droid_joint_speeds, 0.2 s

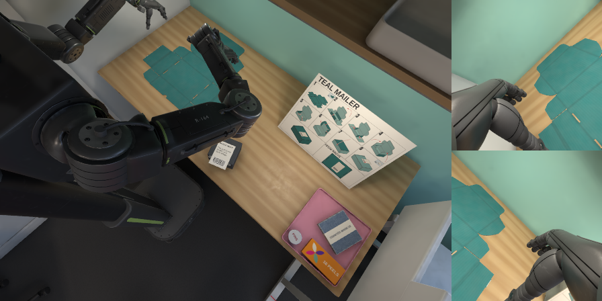R joints 63 20 -81 85 33 -76 71, 576 -40 1056, -9 -4 -100, 100 -5 -8, 81, tips 13 -10 103, 18 89 104, 3 90 105, -11 90 102, -24 88 86. L joints 26 31 -9 82 31 -72 0, 587 351 1040, -8 3 -100, -100 5 8, 81, tips 13 10 103, 18 -89 104, 3 -90 105, -11 -90 102, -24 -88 86. Torso joints 945. Base. Camera 113 -432 1736, 27 21 -94, 64 -77 1

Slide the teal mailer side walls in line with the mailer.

[0.25, -0.29, -0.33, -0.42, 0.23, 0.17, 0.10, 0.00, 0.000, 0.000, 0.000, 0.000, 0.000, 0.000, 0.000, 0.000, 0.000, 0.000, 0.000, 0.000, 0.000, 0.000, 0.000, 0.43, 0.09, 0.00, -0.71, 0.21, 0.11, -0.45, 0.00, 0.000, 0.000, 0.000, 0.000, 0.000, 0.000, 0.000, 0.000, 0.000, 0.000, 0.000, 0.000, 0.000, 0.000, 0.000, 0.001, 0.000, 0.000, 0.00]
